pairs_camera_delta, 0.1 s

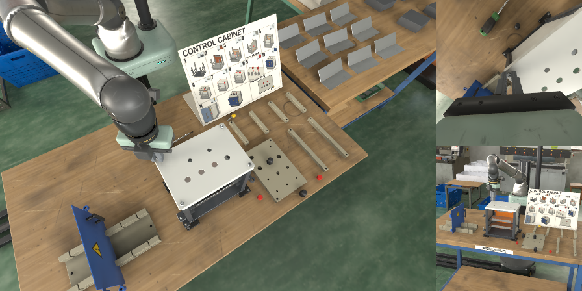R -160 29 562, -2 48 88, 100 7 -1, 9. Base. Camera 750, 2 -47 -88

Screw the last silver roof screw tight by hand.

position x=+0 y=+0 z=+1 rotation rx=-0.2 ry=+5.9 rz=+11.0 grip=-9
